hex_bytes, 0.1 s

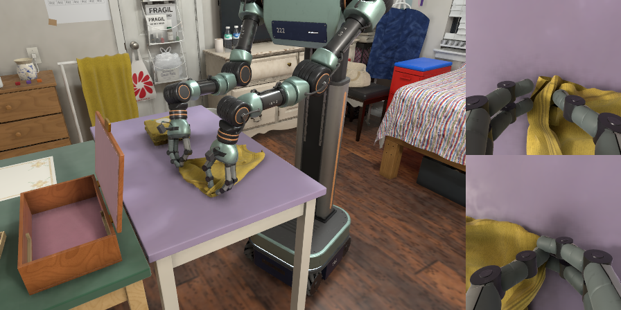R -191 530 969, 1 90 -43, -78 28 55, 0, tips 0 -2 141, 12 2 143, -12 6 145. L -65 530 825, -25 97 -8, -79 -15 60, 21, tips 0 19 146, 12 -19 146, -12 -19 146. Base. Camera 563, -1 46 89, 100 3 0

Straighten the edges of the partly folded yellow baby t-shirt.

800800800800800800FFF800800800800800800800800800804811806800800800F058007BF7E68008337F38008337F3800800800
